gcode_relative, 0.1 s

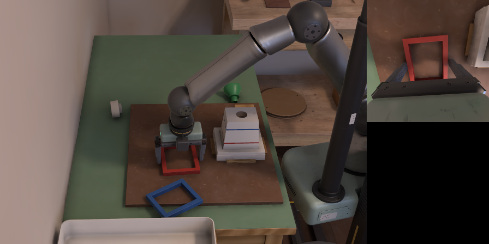R 133 520 850, 15 -2 -99, -14 -99 0, 110. Base. Camera -1019 840 1904, 76 -22 -61, -26 -96 2

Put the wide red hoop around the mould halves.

G91 G1 X0.0 Y0.0 Z0.0 A0.0 B0.0 C0.0 S70.0
